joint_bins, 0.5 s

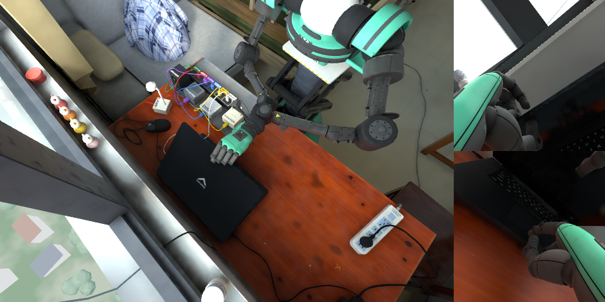R joints 43 3 -60 93 -14 -77 57, 536 103 16, 28 2 -96, 95 10 28, 0, tips 33 78 94, 28 109 121, 5 40 64, -10 38 59, -22 37 55. L joints 79 43 -83 105 -10 -67 90, 671 137 174, 71 8 -70, -70 -7 -71, 8, tips 18 -30 107, 18 -63 108, 7 -43 75, -10 -40 67, -21 -39 60. Torso joints 208. Base. Camera 805 384 878, -24 -33 -91, -77 64 -3

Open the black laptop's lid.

128 128 128 128 128 128 128 0 128 128 128 128 128 128 128 128 128 128 128 128 128 128 128 128 130 129 133 129 125 127 12 129 131 127 128 133 128 128 127 127 129 128 128 128 128 128 128 128 128 128
